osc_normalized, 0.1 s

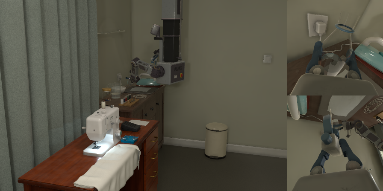R 402 -272 328, 34 60 -72, -87 50 0, 20. L 554 -35 133, 87 -48 -8, -48 -88 -1, 62. Base. Camera -1724 2889 776, 57 -79 -22, -81 -58 0

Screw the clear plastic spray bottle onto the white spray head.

[0.000, 0.000, 0.000, 0.000, 0.000, 0.000, 1.00, -0.123, -0.076, 0.005, 0.001, 0.001, -0.095, -0.46, 0.000, 0.000, 0.000]
